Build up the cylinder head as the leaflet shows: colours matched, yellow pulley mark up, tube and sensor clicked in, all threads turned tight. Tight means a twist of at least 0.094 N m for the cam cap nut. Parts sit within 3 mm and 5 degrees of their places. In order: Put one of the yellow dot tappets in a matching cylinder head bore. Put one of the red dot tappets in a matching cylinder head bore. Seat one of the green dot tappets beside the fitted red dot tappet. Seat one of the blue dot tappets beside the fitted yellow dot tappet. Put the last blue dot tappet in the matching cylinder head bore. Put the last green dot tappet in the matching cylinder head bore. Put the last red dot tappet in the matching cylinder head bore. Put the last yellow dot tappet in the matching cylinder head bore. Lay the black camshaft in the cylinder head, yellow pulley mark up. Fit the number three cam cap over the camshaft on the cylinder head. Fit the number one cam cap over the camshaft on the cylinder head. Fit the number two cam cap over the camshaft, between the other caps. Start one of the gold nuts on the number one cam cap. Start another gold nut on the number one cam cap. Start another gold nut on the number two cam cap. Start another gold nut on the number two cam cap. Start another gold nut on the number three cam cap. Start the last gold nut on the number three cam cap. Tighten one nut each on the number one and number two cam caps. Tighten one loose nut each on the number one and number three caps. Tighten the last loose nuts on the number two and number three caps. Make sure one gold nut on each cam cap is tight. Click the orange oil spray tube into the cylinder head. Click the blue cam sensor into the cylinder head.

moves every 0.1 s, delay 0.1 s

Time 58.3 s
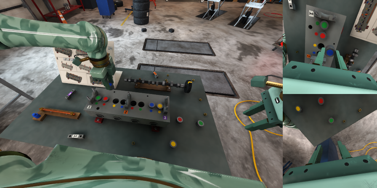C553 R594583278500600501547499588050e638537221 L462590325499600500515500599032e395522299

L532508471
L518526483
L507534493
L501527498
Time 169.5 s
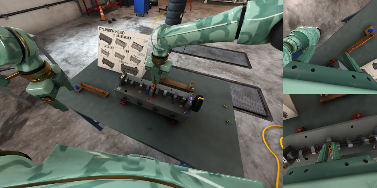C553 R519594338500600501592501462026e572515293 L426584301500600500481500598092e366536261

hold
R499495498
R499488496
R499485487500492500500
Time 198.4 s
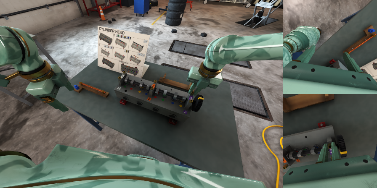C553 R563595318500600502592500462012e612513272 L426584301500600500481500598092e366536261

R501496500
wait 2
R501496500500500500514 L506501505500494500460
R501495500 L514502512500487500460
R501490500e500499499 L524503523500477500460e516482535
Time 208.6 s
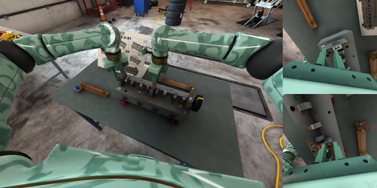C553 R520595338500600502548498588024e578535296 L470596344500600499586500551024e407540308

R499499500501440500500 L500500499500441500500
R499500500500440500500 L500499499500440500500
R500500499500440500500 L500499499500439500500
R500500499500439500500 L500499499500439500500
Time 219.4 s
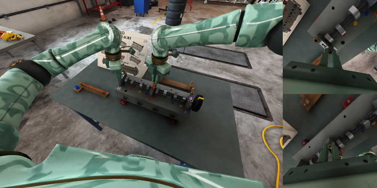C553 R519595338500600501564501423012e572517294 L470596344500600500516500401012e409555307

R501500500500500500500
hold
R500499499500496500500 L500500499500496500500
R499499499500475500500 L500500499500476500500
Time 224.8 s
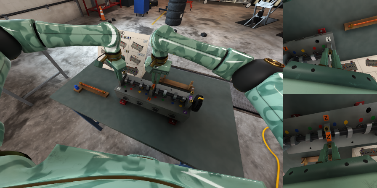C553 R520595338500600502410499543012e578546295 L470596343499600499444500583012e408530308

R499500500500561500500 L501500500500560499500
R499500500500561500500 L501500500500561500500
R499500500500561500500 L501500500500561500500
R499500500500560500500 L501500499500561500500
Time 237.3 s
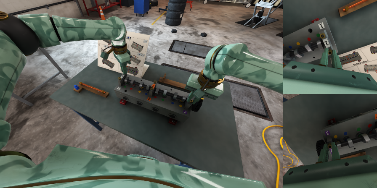C553 R558594306500600502418499557012e620548269 L475595356500600500457500590012e419528312

R500500500500558500500 L500499500500557500500
R501500500500558500500 L500499500500557500500
R501500500500559500500 L500499500500557500500
R501500500500558500500 L500499500500557500500
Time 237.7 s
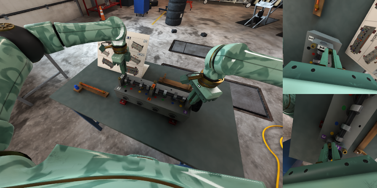C553 R558594306500600502487498599012e620542269 L475595356500600500537500593012e418534312

R501500500500559500500 L500499500500558500500
R501500500500558500500e499490501 L500499500500557500500e500509500
R501500500500558500500 L500499500500557500500
R501500500500557500500 L500499500500556500500
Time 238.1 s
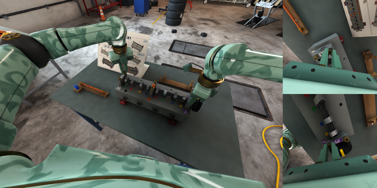C553 R558594306500600502566499575012e620537269 L475595356500600499594500535012e417539312

R501500500500558500500 L500499500500556500500
R501500500500558500500 L500499500500557500500
R501500500500558500500 L500499500500557500500
R501500500500558500500 L500499500500558500500
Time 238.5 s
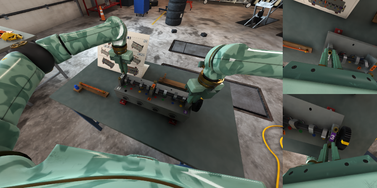C553 R558594306500600502600500502012e620531269 L475595356500600499590500456012e418544312

R501500500500558500500 L500499500500557500500
R501500500500554500500 L500499500500553500500
R501500500500534500500 L500499500500534500500
R501500500500514500500
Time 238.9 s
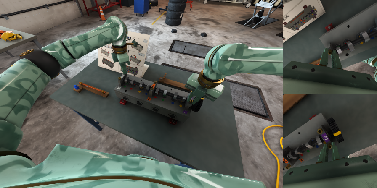C553 R558594306500600502572501431012e619526269 L475595356500600499533499406012e419550312

L500499500500502500500
hold
hold
hold
R501500500500499500512 L500499500500499500512
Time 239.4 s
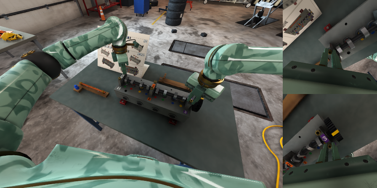C553 R558594306500600502568501427012e619525269 L475595356500600499528499404012e419551312

hold
hold
L500500499500500500500
hold
hold
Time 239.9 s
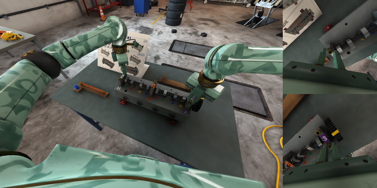C553 R558594306500600502568501427012e619525269 L475595356500600499529499404024e419550312

hold
hold
R500499499500495500500 L500500499500496500500
R500499499500475500500 L500500500500476500500
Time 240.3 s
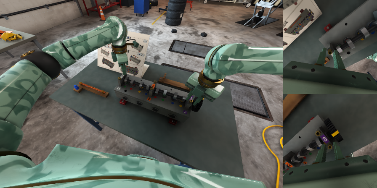C553 R558595306500600502568501427024e619525269 L475595356500600499528499404024e418550312

R500500499500454500500 L500500500500454500500
R500500500500442500500 L500499500500442500500
R499499500500440500500 L500499499501440500500
R499499500500439500500 L500499499501439500500
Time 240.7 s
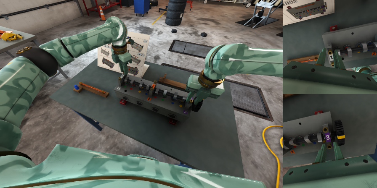C553 R558595306500600502593501463024e619529269 L475596356500600499566499425024e418547312

R500500499500439500500 L500499499500439500500e498483500
R500500499501440500500 L500499499500439500500
R500500499501439500500e500517500 L500499500500439500500
R500500500500439499500 L500500499500440499500
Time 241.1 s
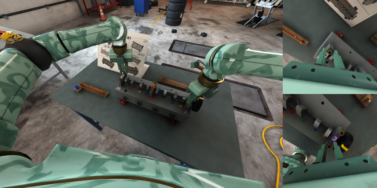C553 R558595306500600502582499557024e620534269 L475595356500600500599500514024e417541312

R500499500500440499500 L500499500500440499500
R499499500500439500500 L500499499500439500500
R499500499500440500500 L500499499500440500500
R500500499500439500500 L500499499500439500500
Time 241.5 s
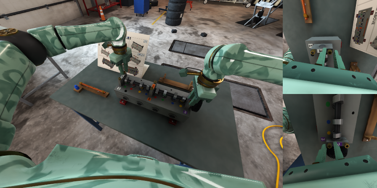C553 R558595306500600502520498598024e620541269 L475596356501600500562500579024e417536312

R500499499500439500500 L500499500500439500500e504483500
R500499500500439500500 L500500500500439500500
R500500500500440500500 L500499499500440500500
R499500500500440500500 L500499499500440500500
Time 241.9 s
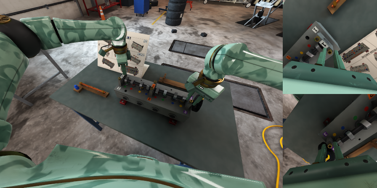C553 R558594306500600502429499571024e620546269 L475596356500600500468500595024e418529312

R499500499501439500500 L500499499500440500500
R500500499501439500500e497519498 L500500500500440499500e506483498
R500500499500439500500 L500499500500440499500
R500500500500440500500 L500499499500440500500
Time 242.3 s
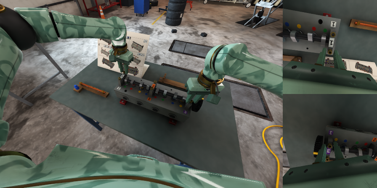C553 R558595306500600502400500502024e619553269 L475596356500600500412500547024e421523312

R500500500500440500500 L500499499500440500500e505492500
R500499500500440500500 L500499500500439500500e501498500
R499499499500444500500 L500499500500444499500
R499500499500464500500 L499500499500464500500
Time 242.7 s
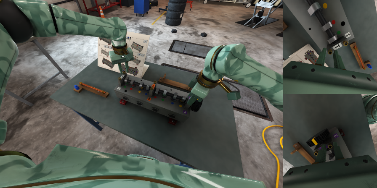C553 R558595306500600502443501418024e617560269 L475596356500600500412500453024e422519311

R500500500500485500476 L500499499500485500476
hold
hold
hold
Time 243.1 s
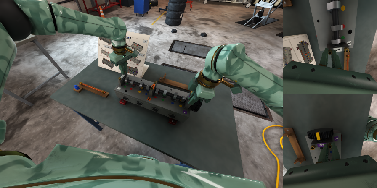C553 R558595306500600501472501404012e616562269 L475596356500600500432500427012e423518311

R500499500501505500500 L500500500500505500500
R500499500501525500500 L500500500500525500500
R500500500500547500500e504489501 L500500500500547500500
R500500500500558500500 L500500500500557500500
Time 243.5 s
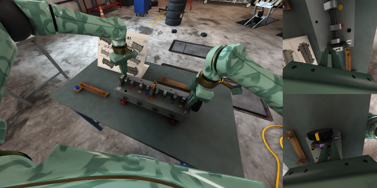C553 R558595306500600502459502409012e616561269 L475596356500600500422500438012e422519311

R500500500500560500500 L500500500500560500500
R500500500500561500500 L500500500500561500500
R500500500499561500500 L500500500500561500500
R500500500499561500500e503486501 L500500500500560500500
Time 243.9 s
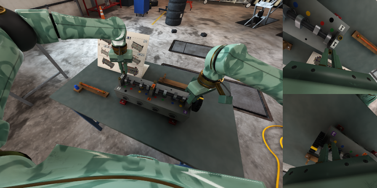C553 R558595306500600502408501460012e619554269 L475596356500600500400500506012e419526312

R500499500500560500500 L500500500500560500500
R500499500500560500500 L500500500500560500500
R500500500500561500500 L500500500500561500500
R500500500500560500500 L500500500500560500500
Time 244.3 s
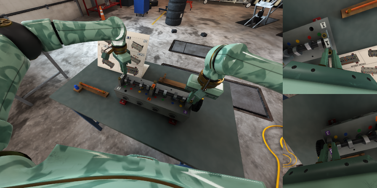C553 R558595306500600502416499555012e620548269 L475595356500600500450500587012e417532312

R500500500500560500500 L500500500500560500500
R500500500500560500500e499489501 L500500500500560500500
R500500500500560500500 L500500500500560500500
R500500500500561500500 L500500500500561500500
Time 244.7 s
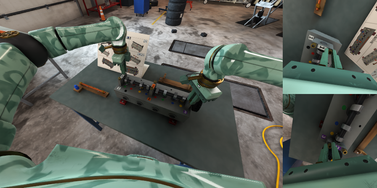C553 R558595306500600502487498599012e620542269 L475596356500600500534500594012e417539312

R500500500500561500500 L500500500500561500500
R501500500500561500500 L500500500500561500500
R501500500500560500500 L500500500500560500500
R501500500500560500500 L500500500500560500500
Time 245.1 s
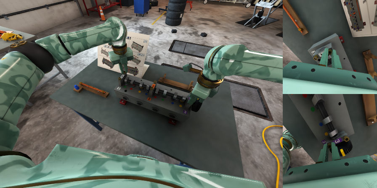C553 R558595306500600502568499573012e620536269 L475596356500600499594500534012e417545312

R501500500500560500500 L500500500500560500500
R501500500500561500500 L500500500500561500500
R501500500500561500500 L500500500500561500500
R501500500500560500500e498489500 L500500500500559500500
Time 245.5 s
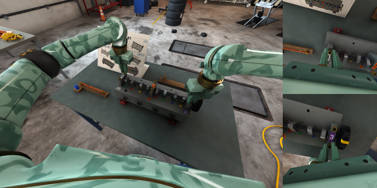C553 R558595306500600502600500494012e620530270 L475596356500600499586499449012e419550312

R501499500500557500500 L500500500500556500500e502509499
R501499500500537500500 L500500500501536500500
R501499500500515500512 L499500500501515500512
hold
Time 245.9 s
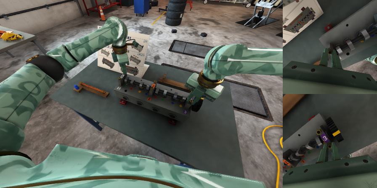C553 R558595306500600502570501429012e619526269 L476596356500600500531499405012e420554312

hold
hold
hold
hold
R500500500500475500500 L501499499500476500500
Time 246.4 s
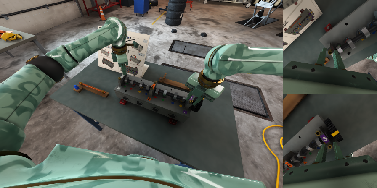C553 R558595306500600502568501427024e619525269 L475596356500600500529500404024e419554311

R500500500500451500500 L501499499500452500500
R500500499500440500500 L500499499500440500500
R500500499500440499500 L500500499500439500500
R500500499500440499500 L500499500500440500500
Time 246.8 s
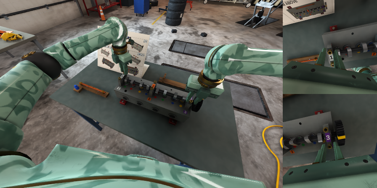C553 R558595306500600502597501474024e619529269 L475596356500600500574500433024e418550312

R500500500500439500500 L499499500500439500500
R500500500500440500500 L499499500500440500500
R500500499500440500500 L500500499500440500500
R499499499500440500500 L500499499500440500500
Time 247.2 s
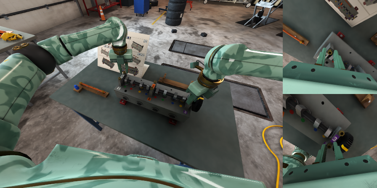C553 R558595306500600502582499557024e620535269 L475596356500600500599500514024e418545312

R499499500500440500500 L500499500501440500500
R500500500500440500500 L500499500501440500500
R500500499500439500500 L500500499500439500500
R500500499500440500500 L500499499500440499500
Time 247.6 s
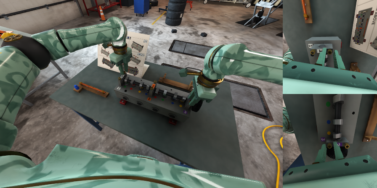C553 R558595306500600502509498600024e620540269 L475596356500600500553500585024e417539312

R500500499500439500500 L500499499500440499500
R500500500501440500500e499518499 L500499499500440500500
R500500500501439500500 L500499500500439500500
R500500499500440500500 L500499500500440500500e503483499
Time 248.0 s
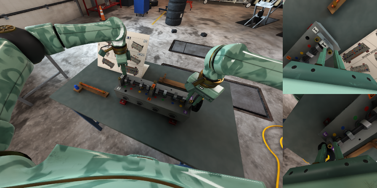C553 R558595306500600502429499571024e620546269 L475596356500600500469500595024e417534312

R499499499500439500500 L500499500500439500500
R499499499500439500500 L500499499500440500500
R500500500500440500500 L500500499500440500500
R500500500500439500500 L500500499500439499500
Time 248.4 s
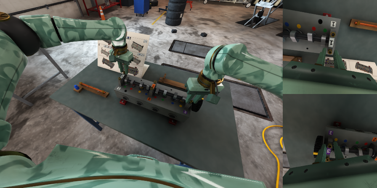C553 R558595306500600502400500492024e619553269 L475596356500600500407500538024e419528312

R500500499501440500500e495519499 L500499500500440499500
R499500499501440500500 L500499499500440500500e507482498
R499500499500443500500 L500499499500444500500
R500500500500464500500 L500499500500464500500
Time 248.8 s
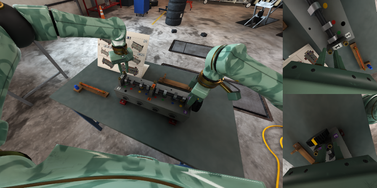C553 R558595306500600502443502418024e617560269 L475596356500600500412500452024e421521311

R500500500500487500476 L499499500500486500476
R500499500500498500500
hold
R500499500
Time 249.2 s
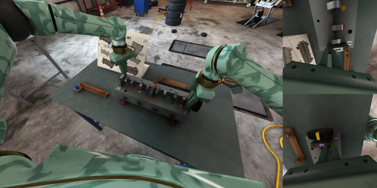C553 R558595306500600502472502404012e616562269 L475596356500600500432500427012e423518311

R500499500500505500500 L500500500500504500500
R500499500500525500500 L500500500500525500500
R500499500500547500500 L500500500500547500500
R500499500500558500500e505484500 L500500500500558500500
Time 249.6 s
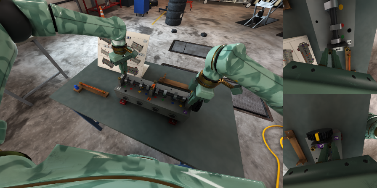C553 R558595306500600502459501409012e616561269 L475596356500600500422500437012e422520311

R500499500500560499500 L500500500500560500500
R500499500500560499500 L500500500500560500500
R500499500500561500500 L500500500500561500500
R500499500500561500500e503486500 L500500500500561500500
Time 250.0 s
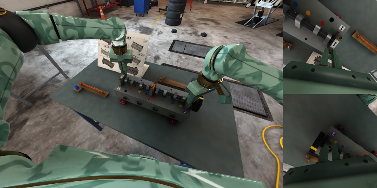C553 R558595306500600502404501471012e618554269 L475596356500600500401500517012e419527312

R500499500500561500500 L500500500500560500500
R500499500500561500500 L500500500500560500500
R500499500500560500500 L500500500500561500500
R500499500500560500500 L500500500500560500500e498511500
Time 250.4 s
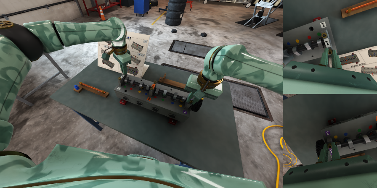C553 R558595306500600502416499555012e620548269 L475596356500600500450500587012e418533312

R500499500500560500500 L500500500500560500500
R500499500500560500500 L500500500500560501500
R500499500500560500500 L500500500500560500500
R500499500500561500500e500489500 L500500500500561500500
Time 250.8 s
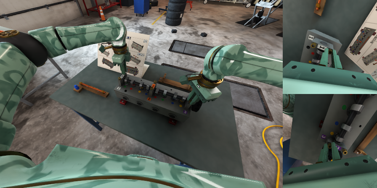C553 R558595306500600502477498597012e620541269 L475596356500600500523500597012e417538312

R500499500500561500500 L500500500500561500500
R500499500500561500500 L500500500500560500500
R500499500500561500500 L500500500500561500500
R501499500500561500500 L500500500500561500500
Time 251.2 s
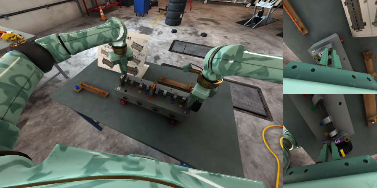C553 R558595306500600502568499573012e620537270 L475596356500600499594500535012e417544312

R501499500500561500500 L500500500500561500500
R501499501500560500500 L500500500500560500500
R501499501500561500500 L500500500500561500500
R501499501500561500500 L500500500500561500500
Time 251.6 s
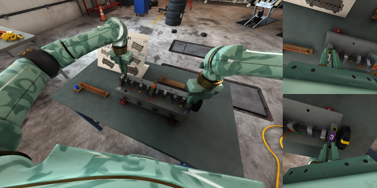C553 R558595306500600502600500495012e620531270 L475596356500600500587500450012e419550312

R501499501501557499500 L500500500500557500500
R501499501501537499500 L500500500500537500500
R502499500500515500512 L500500500500514500512
L500500500500502500500
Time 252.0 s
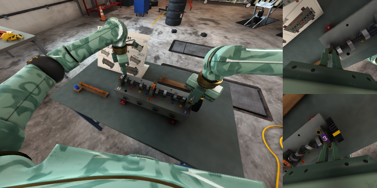C553 R558596306500600502570501429012e618525270 L475596356500600500530500405012e420555311

R501499500
hold
R499500499500495499500 L500500499500496500500
R500500499500475499500e501508501 L500500499500476500500
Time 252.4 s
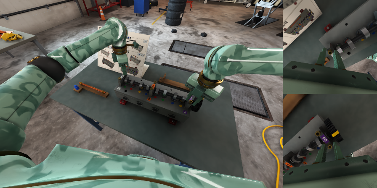C553 R558595306500600502568501427024e619525269 L475596356500600500529500404024e420555311

R500500500500454500500 L500499500500454500500
R500499500500442500500 L500499500500442500500
R500499499500440500500 L500499499500440500500
R499500499500440500500 L500499499500440500500
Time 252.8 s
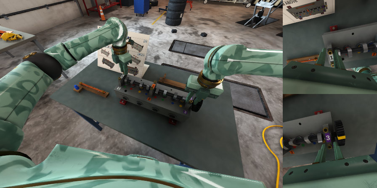C553 R558595306500600502597500474024e619529269 L475596356500600499574500433024e419551312

R499500499500439500500 L500499499501439500500
R500500500500439500500 L500499500501439500500
R500500499500439500500 L500499500500440500500
R500500499500439500500 L500499499500439500500
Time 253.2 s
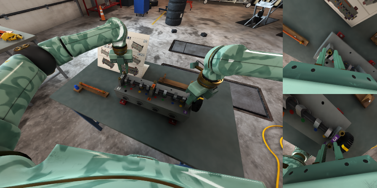C553 R558595306500600502582499557024e620535269 L475596356500600500599500514024e418546312

R500500500500440500500 L500500499500440500500
R500499500500440500500 L500499499500439500500
R500499500501439500500 L500499500500439499500
R500500499501440500500 L500499500500440500500
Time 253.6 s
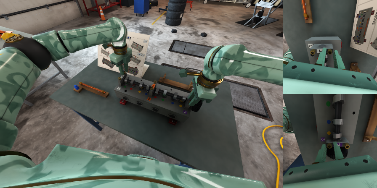C553 R558595306500600501519499598024e620540269 L475596356500600500562500579024e417540312

R500500499500440500500 L500500499500440500500e500483499
R499500499500439500500 L500499499500440500500
R499500499500439500500e498518500 L500499499500439500500
R500500500501440500500 L500499499500440500500
